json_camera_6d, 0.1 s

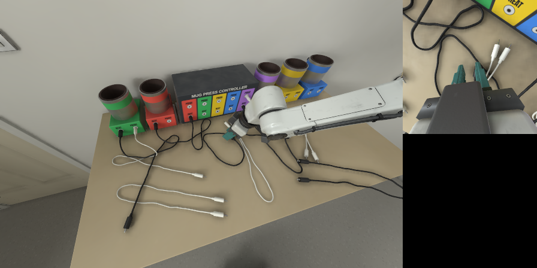R 114 -1 564, -32 37 87, 54 -69 49, 27. Base. Head -14 54. Camera 496, 0 -58 -81
{"arm": {"position": [0.114, -0.001, 0.564], "rotation": [-0.780, -0.625, -0.017, 0.539, -0.686, 0.488], "gripper": 0.027}, "base": [0.000, 0.000, 0.000], "head": [-0.252, 0.949]}

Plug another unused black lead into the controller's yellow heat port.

{"arm": {"position": [0.121, -0.018, 0.534], "rotation": [-0.780, -0.626, -0.016, 0.541, -0.685, 0.488], "gripper": 0.027}, "base": [0.000, 0.000, 0.000], "head": [-0.254, 0.950]}
